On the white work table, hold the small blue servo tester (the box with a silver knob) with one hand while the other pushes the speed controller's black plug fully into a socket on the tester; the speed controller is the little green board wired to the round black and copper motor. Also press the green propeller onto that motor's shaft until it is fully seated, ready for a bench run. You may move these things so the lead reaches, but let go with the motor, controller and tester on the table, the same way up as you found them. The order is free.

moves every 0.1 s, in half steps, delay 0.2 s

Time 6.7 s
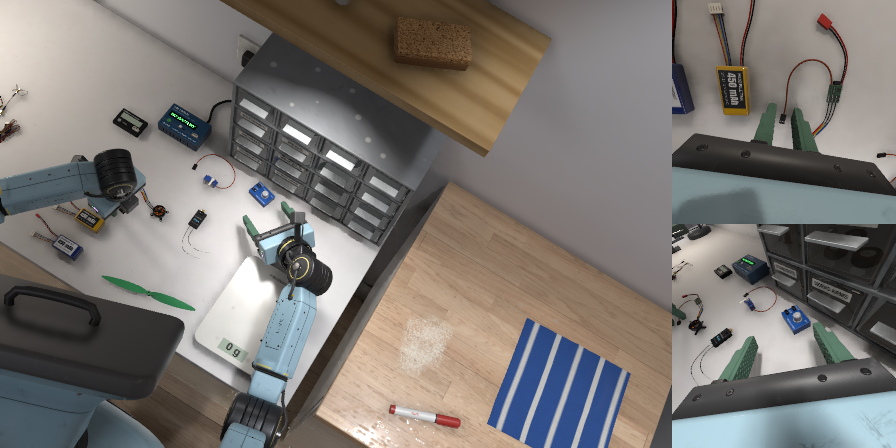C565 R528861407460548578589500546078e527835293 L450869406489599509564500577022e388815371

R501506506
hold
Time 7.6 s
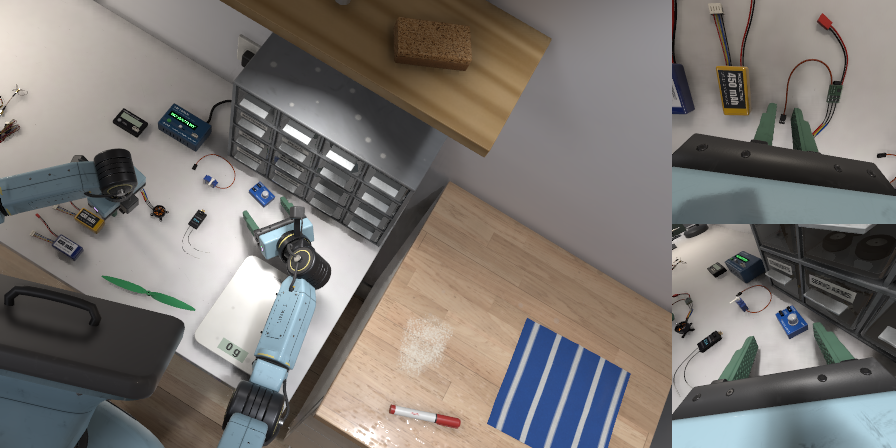C565 R528863410460549578589500545078e526832297 L449869406489599508564501576013e388815371

R490512524 L500502500
R488506522
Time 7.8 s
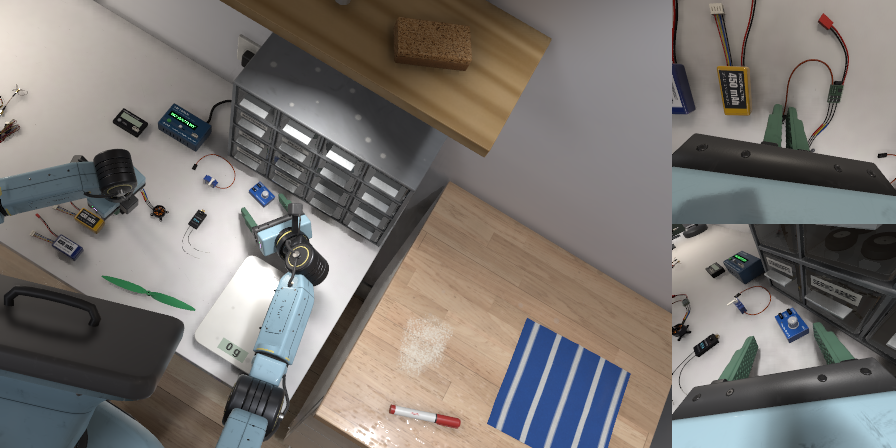C565 R527865413460549578589500546078e526829300 L450869406489599509564500577007e388815371

R491504518 L500500500
R495504511 L500490500
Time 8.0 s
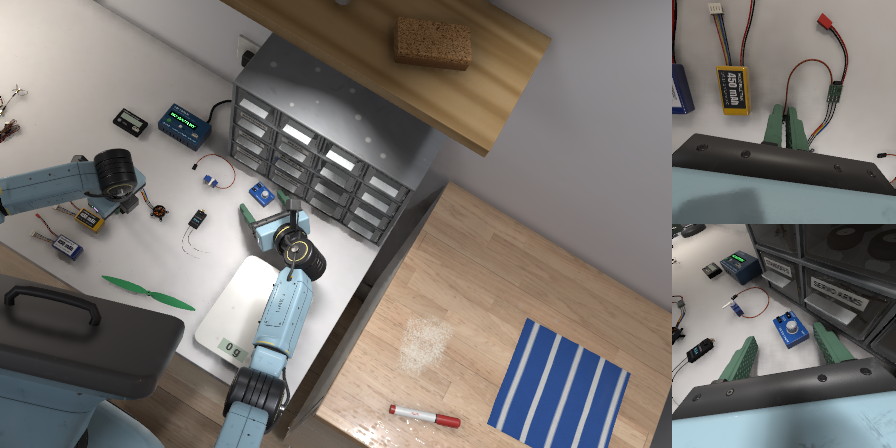C565 R526866415460549578589500546078e526826302 L450869406489599509564500577007e388815371

R497502503500500500466 L500476500
R496500499 L497468503500510500500
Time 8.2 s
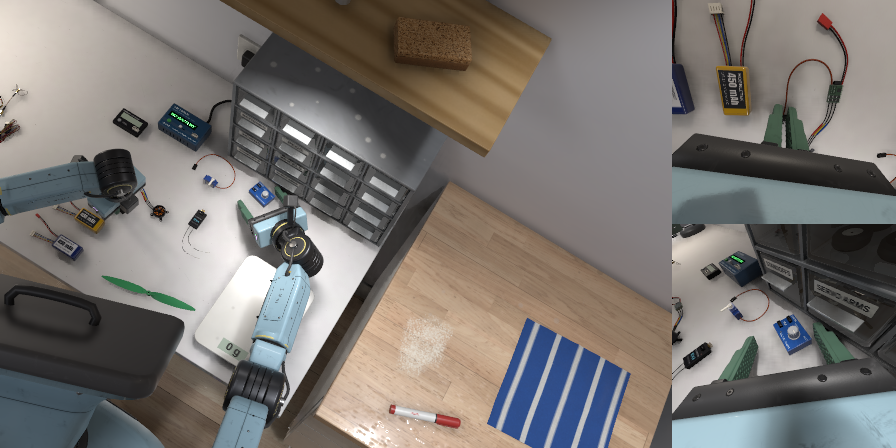C565 R525866417460549578589500546078e526824304 L450869406489599509564500577007e388815371

R494500499 L496472509500520500500
R495500497 L493480513500528500500
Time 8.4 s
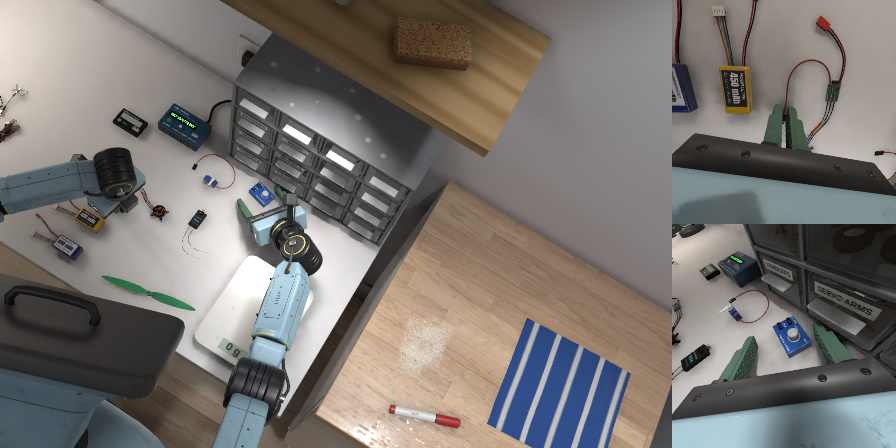C565 R525866417460549578589500545064e526825304 L450866406489599509565500576007e387814372

R495500497 L493484513502534500500
R495502497 L492486515502536500500
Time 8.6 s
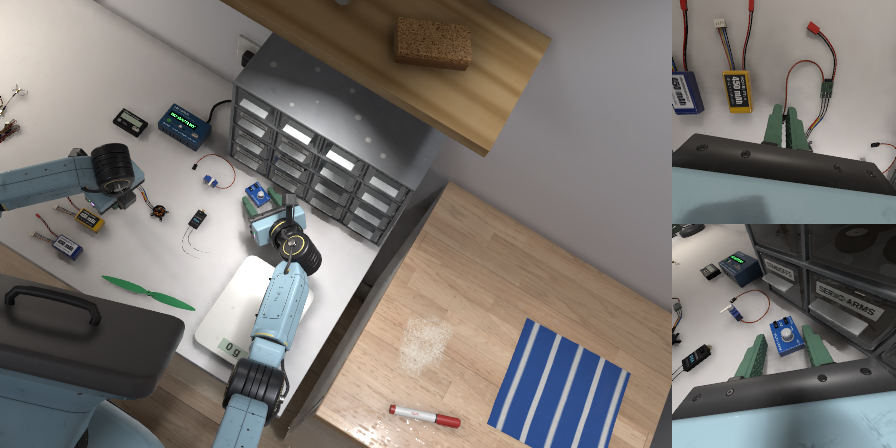C565 R524866417460549578589500545044e525825304 L449863408491599510574500567007e386812373

R495500497 L494486515502536500500
L492488515500536500500
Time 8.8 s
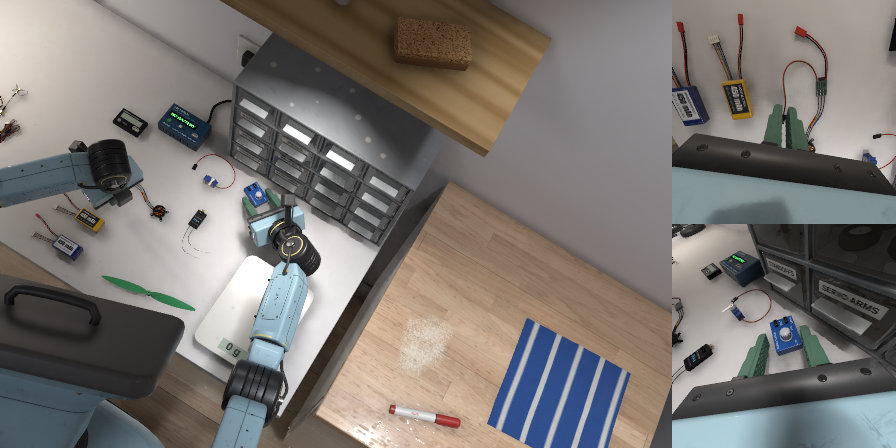C565 R523866417460549578589500545044e525826303 L448861409492599512582500557007e385810373

L492488515500536500500
L495488513500532500500
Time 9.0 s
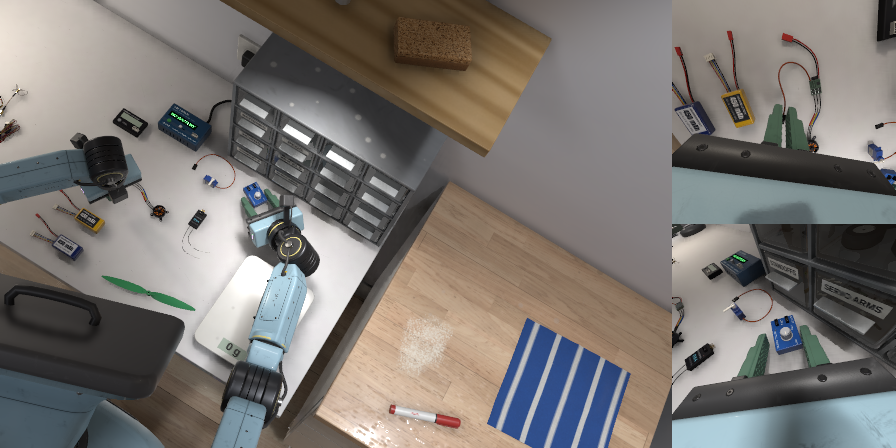C565 R523866416460549578589500546044e525827303 L447860410493599512588500548007e383809374

L495490511502526500500
L496494507502518500500
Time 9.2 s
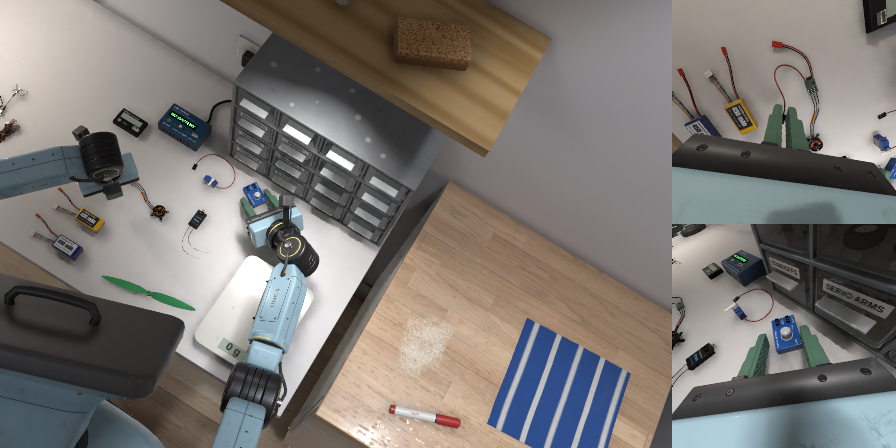C565 R523866416460549578589500546044e525827303 L447859412495599513593500536007e382808374

L497498503500510500500
hold
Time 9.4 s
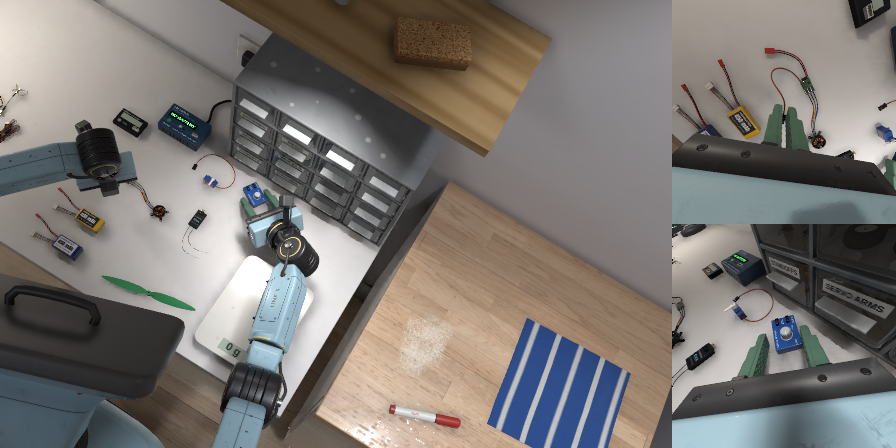C565 R523866416460549578589500546044e525827303 L446857413496599514596500527007e381807374

L500500502500502500500
hold
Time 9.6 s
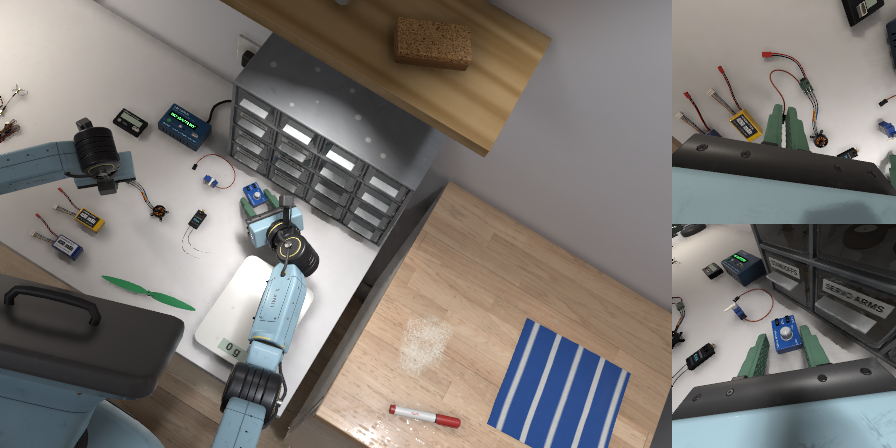C565 R523866416460549578589500546044e525827303 L446857413497599514597500525007e381807374

hold
R502500500500496500500 L500498500500504500500
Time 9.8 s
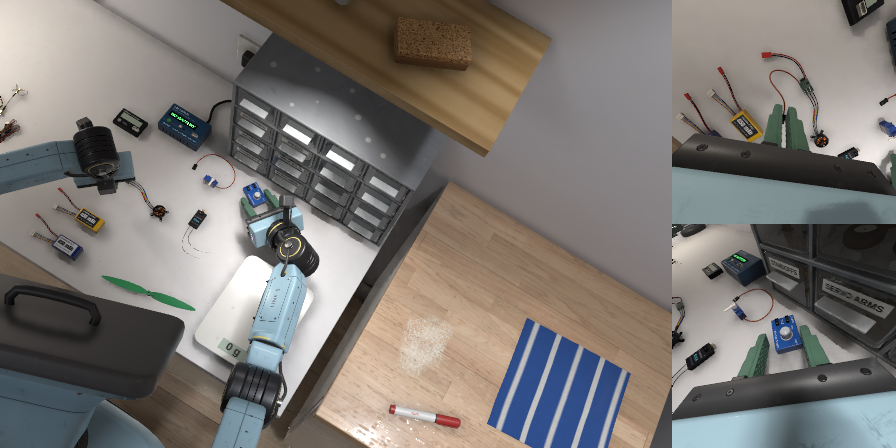C565 R523866416460549578589500546044e525827303 L446857413497599514597500524007e381807374

R504500501500492500500 L500498502500508500500
R504500501500490500500 L499498506500516500500
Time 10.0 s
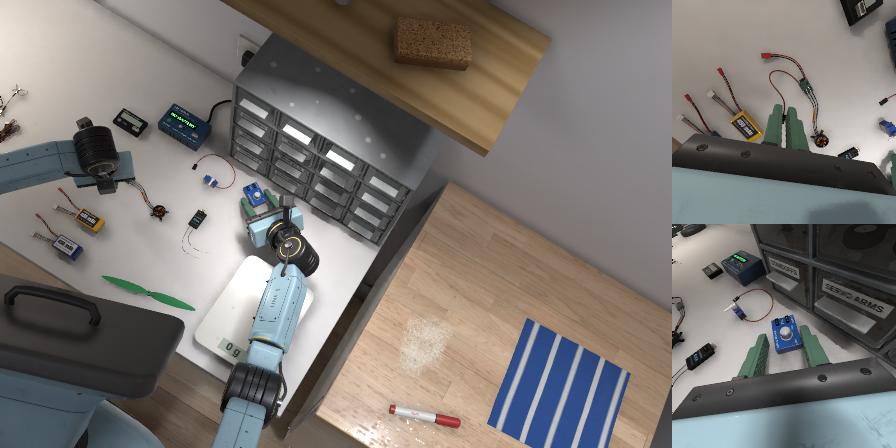C565 R523866416460549578589500546044e525826303 L446857413497599514597500524007e381806374

R504500499500490500500 L498498510500524500500
L497496512502530500500
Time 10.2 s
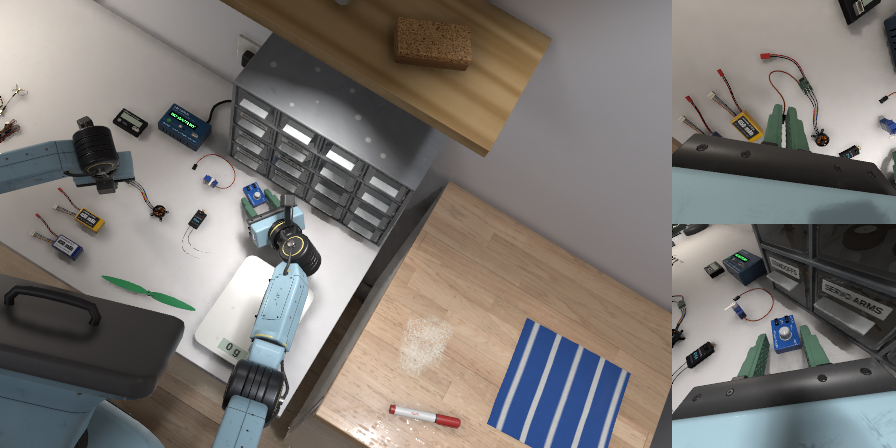C565 R524866416457549576587500549044e527823305 L446857414497599514598500520007e381806374

R500500500500498500460 L497494512502534500500
R500500500500500500460 L497494512500538500500
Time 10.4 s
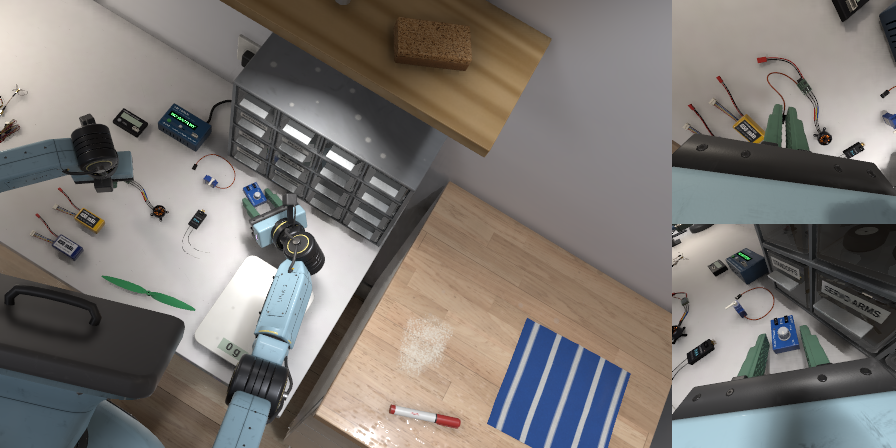C565 R524866416455549575586500552044e527822306 L445857415499599514600500507007e380805374

R500500500500500500464 L499494514500536500500
L499494514502536500500
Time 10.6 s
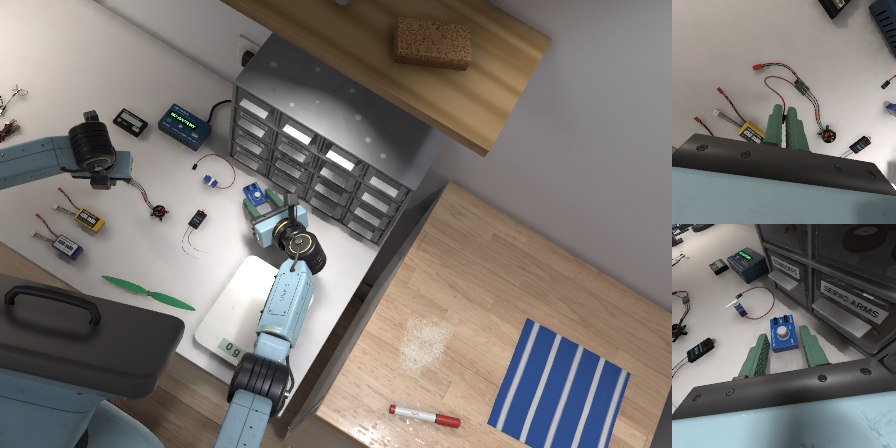C565 R524866416455549575585500552034e527822306 L445856416501599514600500497007e379804374

L497496512502536500500
L497496512501536502500
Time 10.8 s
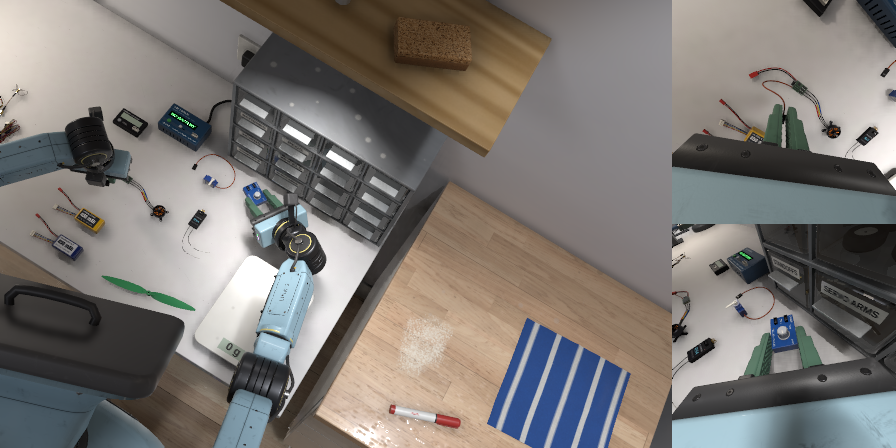C565 R524866416455549575585500552033e527822306 L445855418502599514599500483007e379803375

L497496512501536502500
R499494498 L499496512500538500500
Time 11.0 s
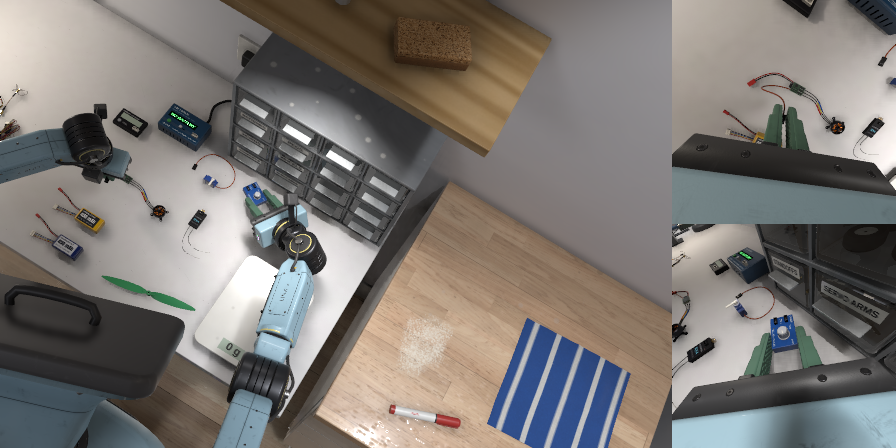C565 R524866416455549575585500552033e527822306 L444855419504599514594501466007e378802375

R494484490 L499496512502536500500
R490472483e486540472 L501496513504536501500
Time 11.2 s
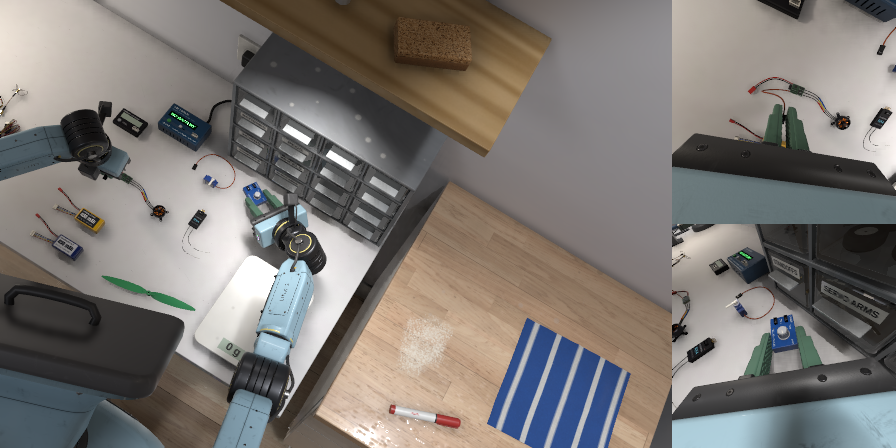C565 R524866416455549575585500552033e527822305 L444855421506599513588501453007e378802375

R487466478502500499500 L501496513504536501500
R486468482505496495500 L501496513502536500500
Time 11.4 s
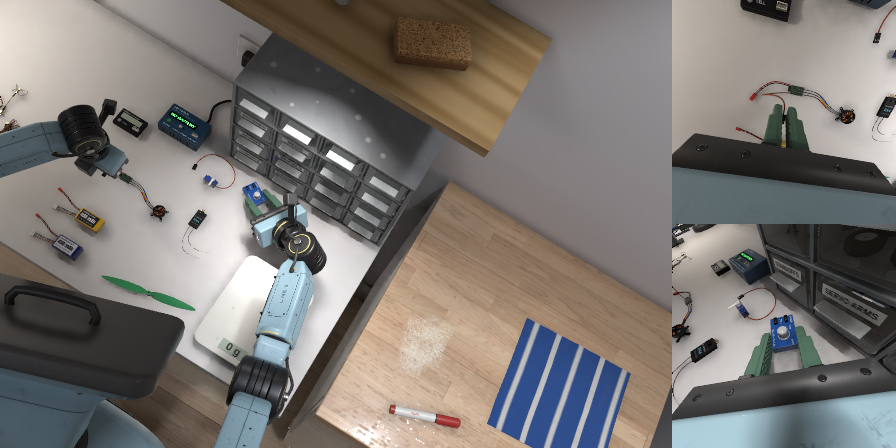C565 R523863414455549575585500552033e526827302 L444854422508599513581501442007e378801375

R486476488509490490500 L502498511504536501500
R489486495512486484500 L503498511504536501500
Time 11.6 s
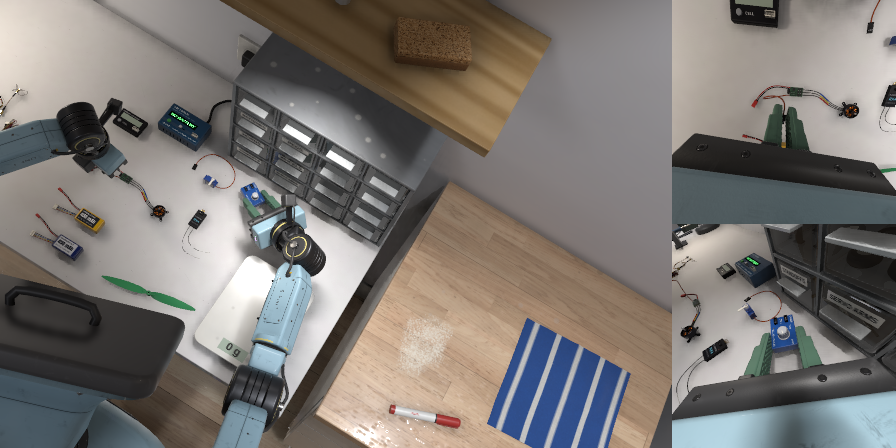C565 R521859412455548575585497553033e525830299 L444854423509599512572502431007e378801376

R488492499513486481500 L503498511506536501500
R487494501515486481500 L503498511506536501500
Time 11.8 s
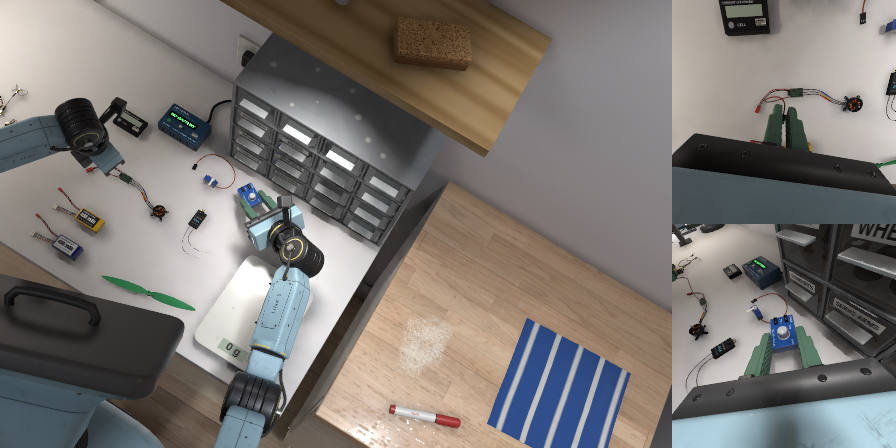C565 R520858412454548575583492556033e525831298 L445854424510599513565503424007e378800376

R487492501515484481500 L503498511506536501500
R488492499515484481500 L505498514504536501500
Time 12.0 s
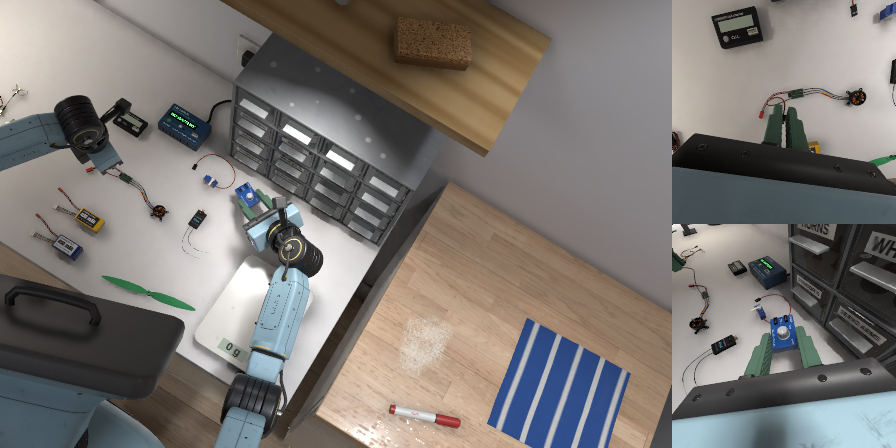C565 R519857412454547575579483559033e525831298 L445853425512599513554505416007e378800376

R490492500515486481500 L505498512504536501500
R490494500515486481500 L503498511506536501500
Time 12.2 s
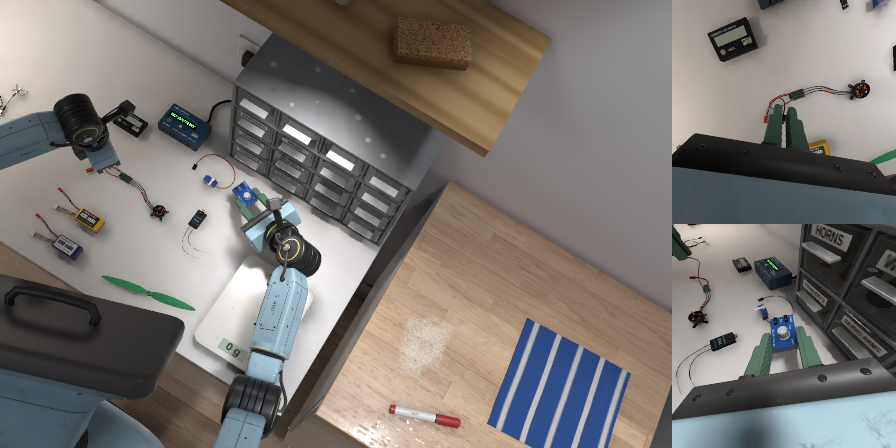C565 R518856412452546575574475563033e526831298 L445853427513598513542506409007e379799376

R489494502515484481500 L503498511506536501500
R489494502515484479500 L503498511506538501500
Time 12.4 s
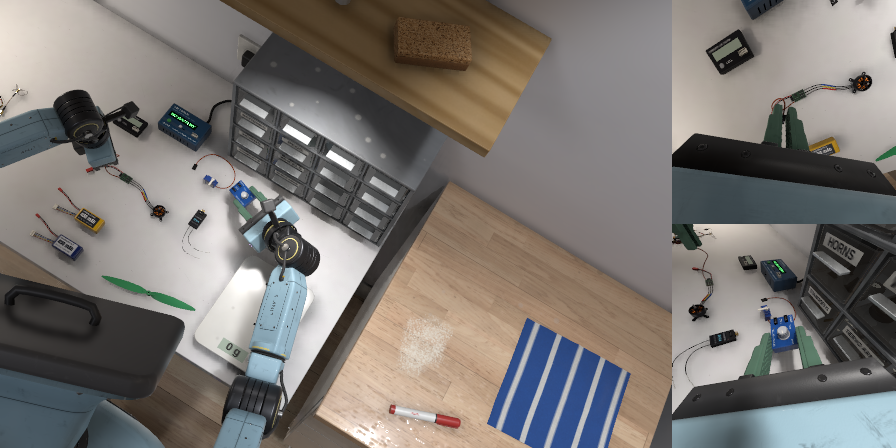C565 R516856412452545575568466565033e526832297 L446853428514598512529508405007e379799377

R488494499515486481500 L503500511505536503500
R488492499515486481500 L506500510505536503500
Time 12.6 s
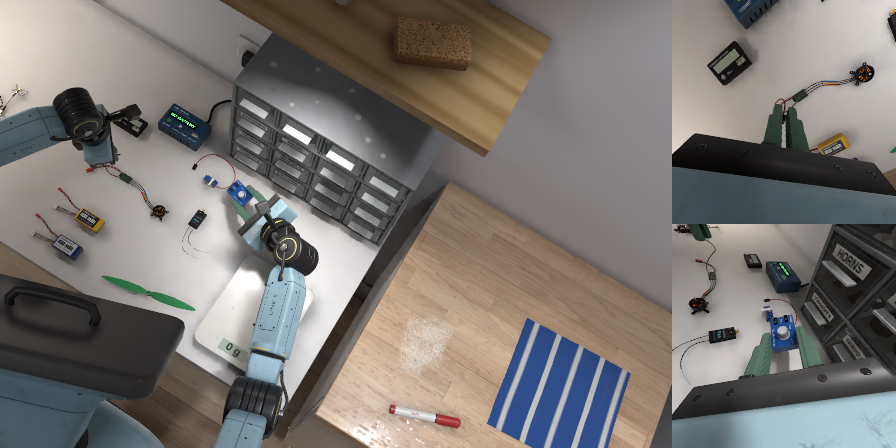C565 R515855412451545575561457566033e526831298 L446853429516598512516510402007e380799377

R487494501515484481500 L508500510506536501500
R487492501515484481500 L510500511506536499500
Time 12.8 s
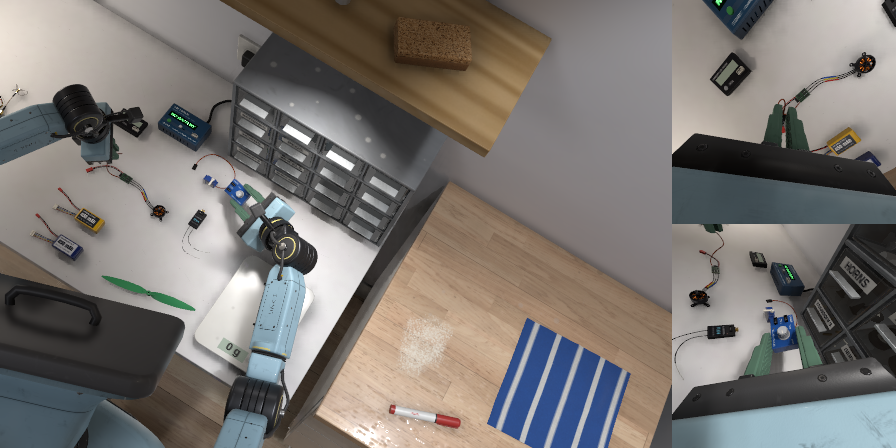C565 R514854411450544574552447567033e527832297 L447853431516598511498512401007e381798377

R488494499513486481500e496500501 L512500511506534501500
R490492500515486479500 L514500510508534502500
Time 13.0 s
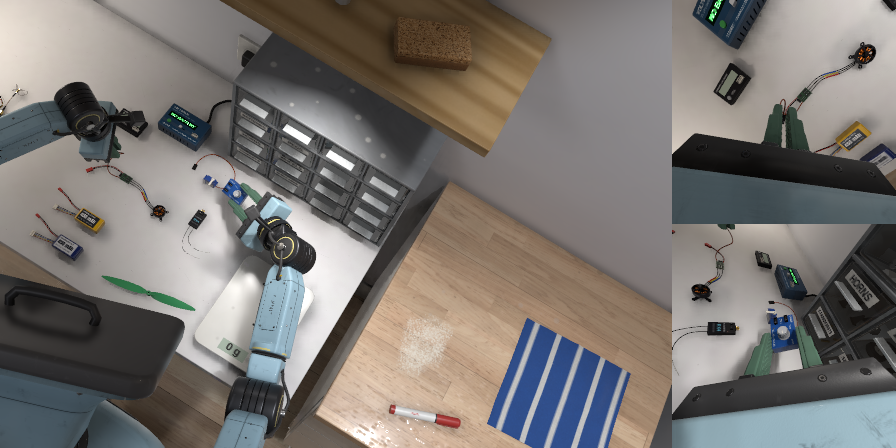C565 R513854412448544574546442567033e527831298 L447853431517598511488513402007e382798378

R487494501515486481500 L516502510510534500500
R488494499515484481500 L518504511510536500500
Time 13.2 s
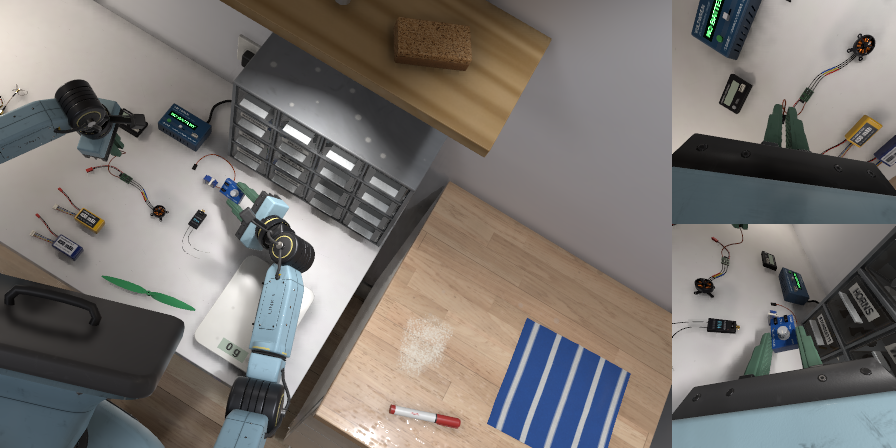C565 R511853412448544573538435566033e526831298 L449853433518598511475515404007e383798378

R488494499513484481500 L520504509510536500500
R490492500515486481500 L525504508510536500500
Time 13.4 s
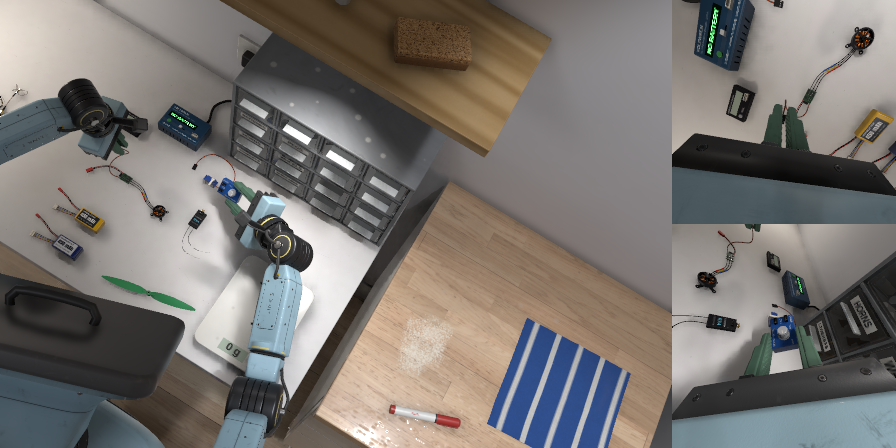C565 R510852412447543573530429564033e527831298 L451853434520597512463519409007e385798378

R489492502515486481500 L525504508512534501500
R487494501515484479500 L527504509512534501500
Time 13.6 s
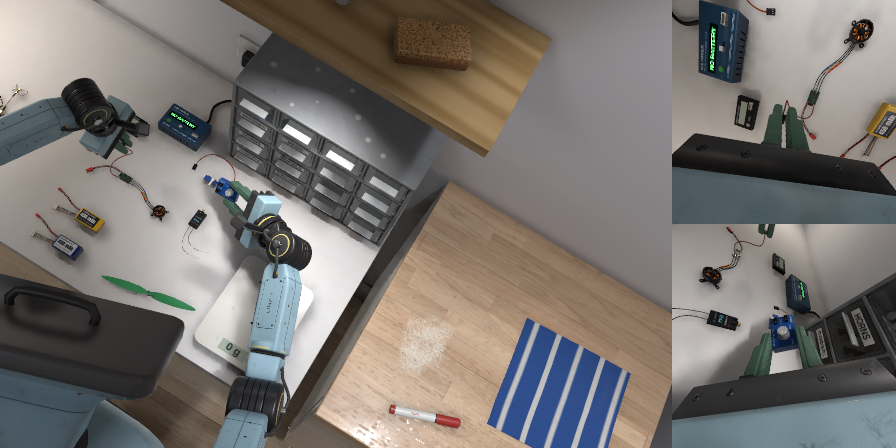C565 R509851412446543572518422560033e527831298 L454854435522597513448522418007e387798379

R490494500515484479500 L527504509512534501500
R490494500515486481500 L527504509512534501500
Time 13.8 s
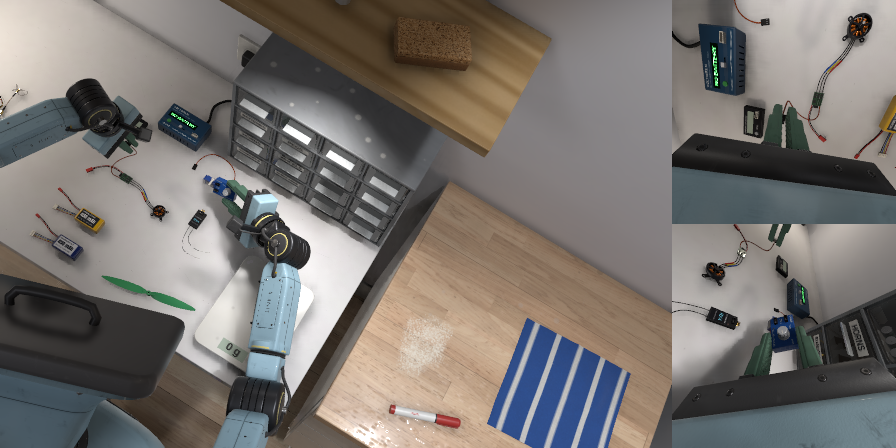C565 R508851412445543572511419557033e527830298 L456854436523596514440525424007e389798379

R488494499515486481500 L527504509512534501500
R488494499513486481500 L527506509510534500500
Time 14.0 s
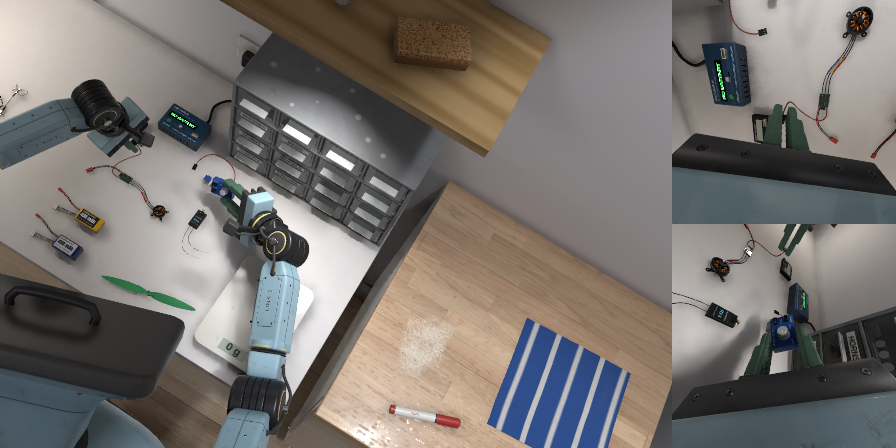C565 R506850411444543571501415553033e528830298 L458854437524596515431528433007e391799380

R490494500513484481500 L527506507511536498500
R489494502515484481500 L530504503509534496500
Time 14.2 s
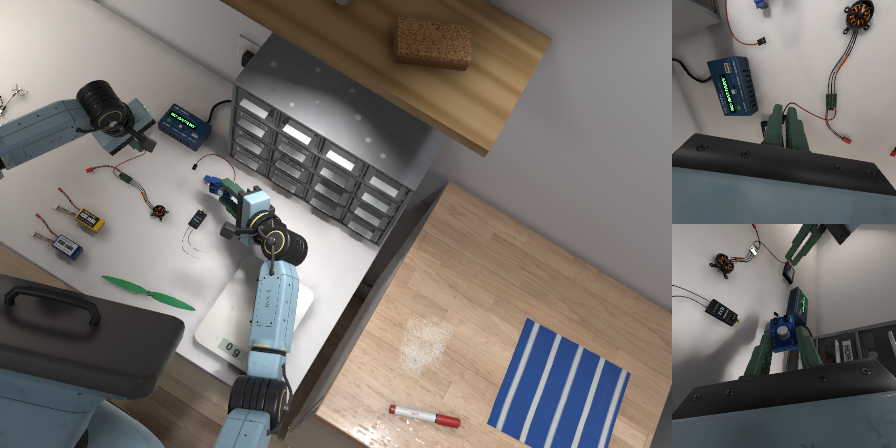C565 R505850411444543570493413548033e528830298 L461855438526595516423530444007e393799380

R487494501515486481500 L533502500507534496500
R488494499515486481500e495498503 L538502495504534493500
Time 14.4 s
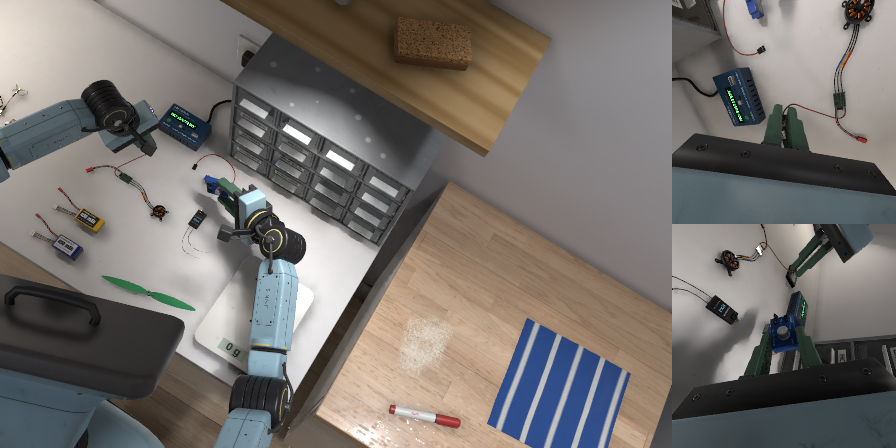C565 R504849411442544569481411541033e529829299 L465856439529594515415533459007e395799380

R490492500515484481500 L541502492502534490500
R488494499513486482500 L543502486500532490500
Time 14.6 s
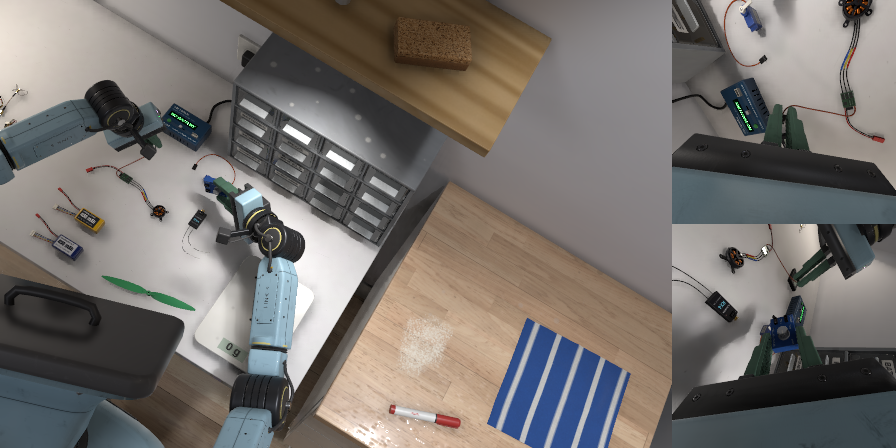C565 R502848411442544568472410535033e528829299 L469856438534593512411536471007e398800380

R490496500510488484500 L542502481497534489500
R494498499509492490500 L535500474494534490500
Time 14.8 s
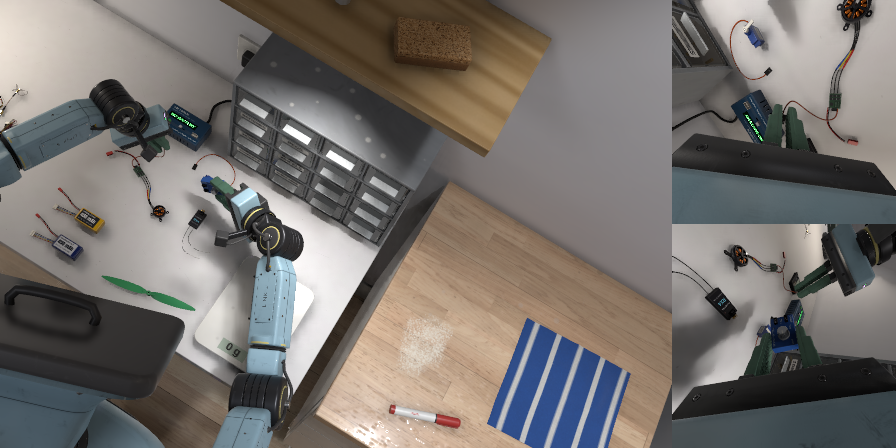C565 R501847411441544568467411530033e528828300 L473856437537592509410538480007e401800380

R498498500505496495500 L525496467492532492500
L512494460489532495500
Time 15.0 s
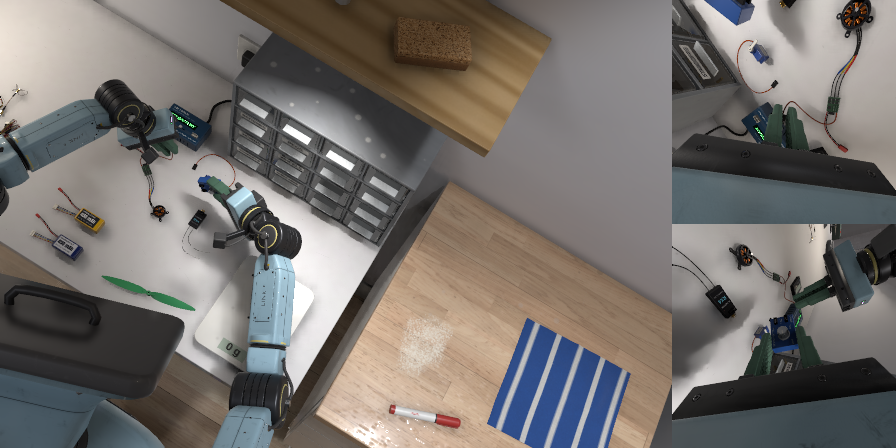C565 R500847411441545567460412524033e529828300 L478856434543590501410543493007e404801380

L503490453486534497500
L494486447486534499500
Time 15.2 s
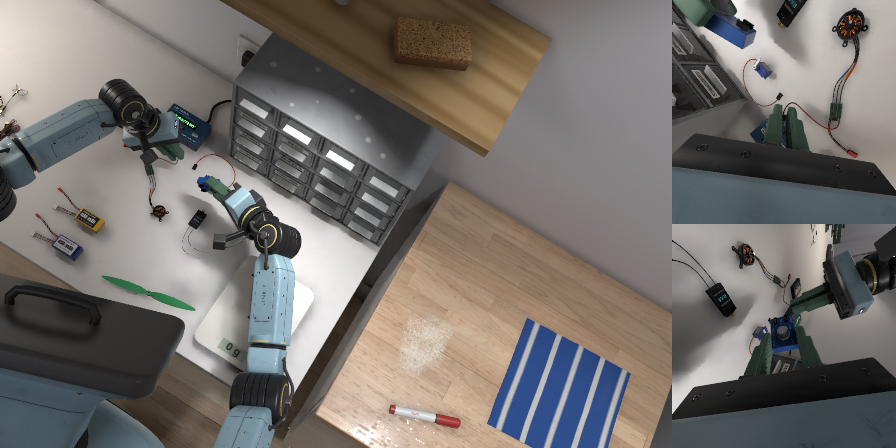C565 R500847411441545567459412523033e529828300 L480856431544589495410544500007e406801380

L487486445485532503500
L484488449485528503500
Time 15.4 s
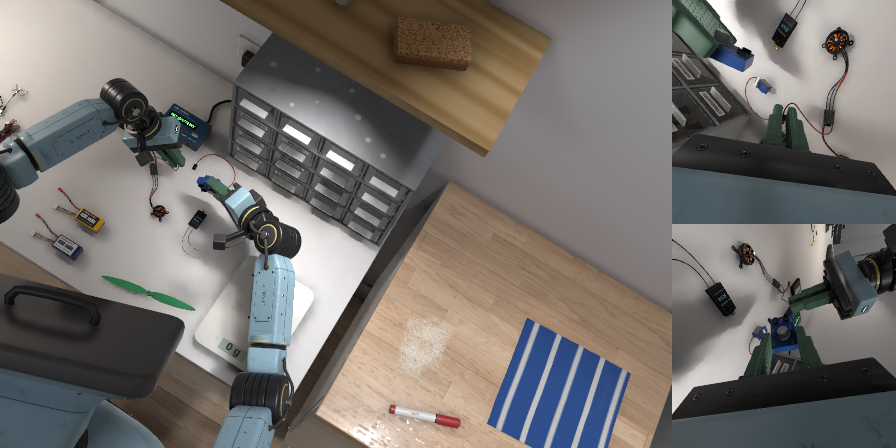C565 R500847411441545567459412523033e529828300 L480855426544588484412546509007e406801380

R500500500500500498500 L488488456487526503500
L491492469489518502500
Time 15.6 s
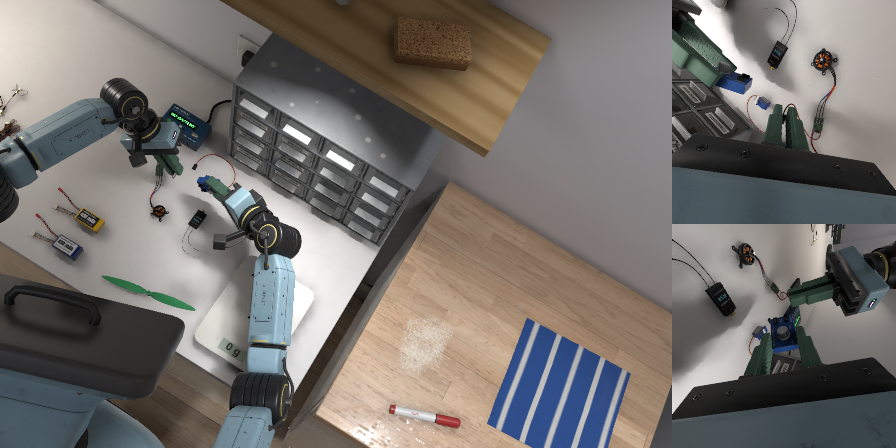C565 R500847411441545567459412523033e529828300 L478853420541588474413546517007e405801380

L495496480494510501500
L496498491
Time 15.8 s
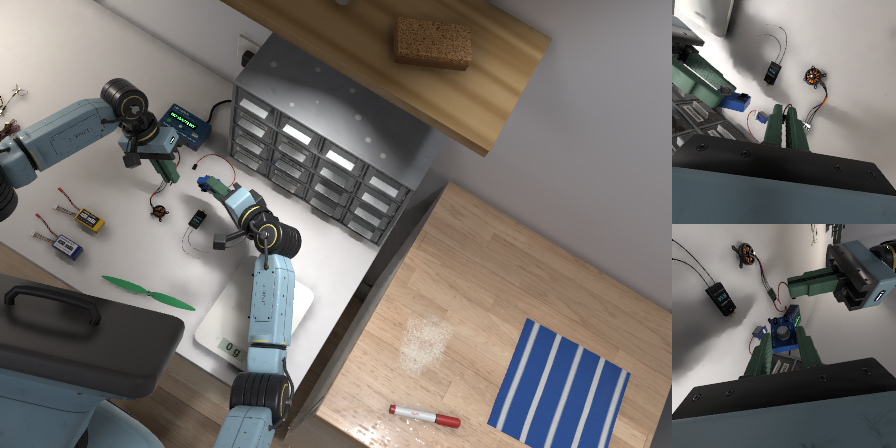C565 R500847411441545567458412523033e529828300 L477852415538586466415547523007e406800380

L499500498500502502500
hold
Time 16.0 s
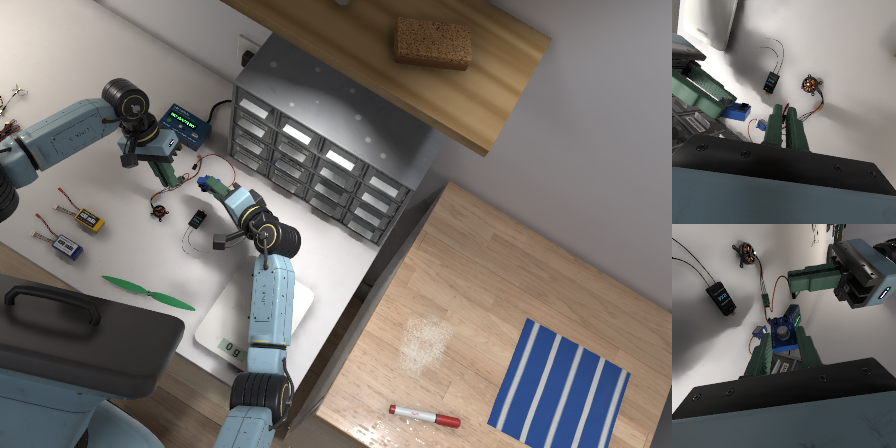C565 R500847411441545567458412523033e529828300 L477851414537586464415547524007e405801380

hold
hold
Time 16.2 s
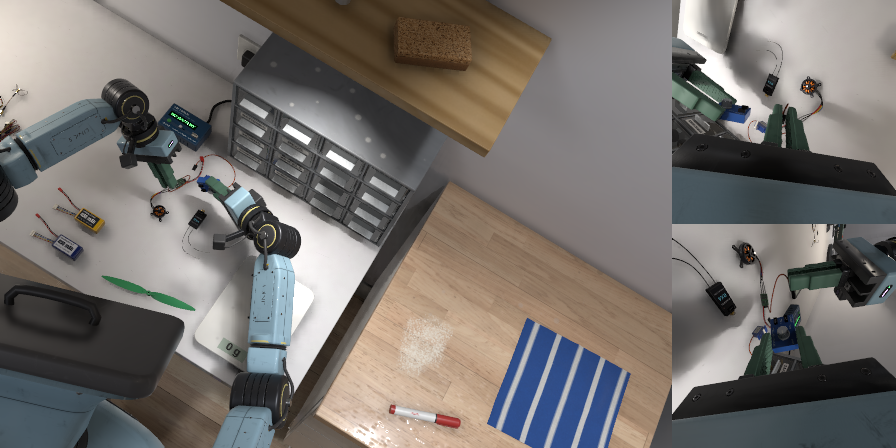C565 R500847411441545567458412523033e529828300 L477851414537586464415546524007e406800380

hold
hold
